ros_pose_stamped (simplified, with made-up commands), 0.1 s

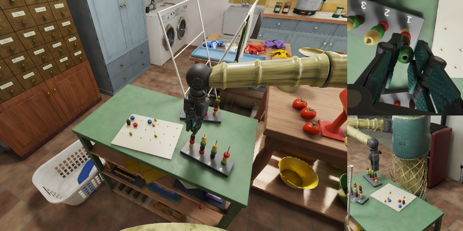R 617 -84 173, 0 0 -100, 54 84 0, 20. Base. Head 0 43. Camera 134 -1 680, 74 0 -68, 0 -100 0
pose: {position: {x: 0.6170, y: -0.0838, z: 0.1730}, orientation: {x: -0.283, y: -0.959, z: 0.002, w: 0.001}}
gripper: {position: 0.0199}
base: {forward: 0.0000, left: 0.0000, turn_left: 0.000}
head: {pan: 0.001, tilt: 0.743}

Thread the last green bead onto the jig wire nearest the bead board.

pose: {position: {x: 0.6171, y: -0.0841, z: 0.1548}, orientation: {x: -0.284, y: -0.959, z: 0.002, w: 0.001}}
gripper: {position: 0.0168}
